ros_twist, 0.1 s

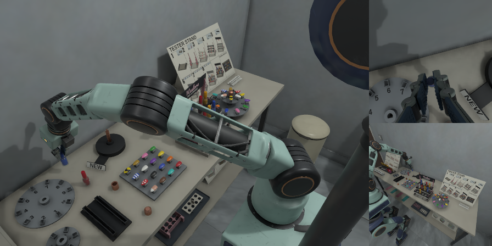R 721 224 108, 44 0 -90, 0 -100 0, 13. Base. Camera -22 472 796, 46 -60 -65, -79 -61 0

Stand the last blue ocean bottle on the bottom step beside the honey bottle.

twist: {linear: {x: -0.086, y: -0.025, z: 0.079}, angular: {x: 0.00, y: 0.00, z: 0.00}}
gripper: {position: 0.008}
cmd_vel: {linear: {x: 0.000, y: 0.000}, angular: {z: 0.00}}
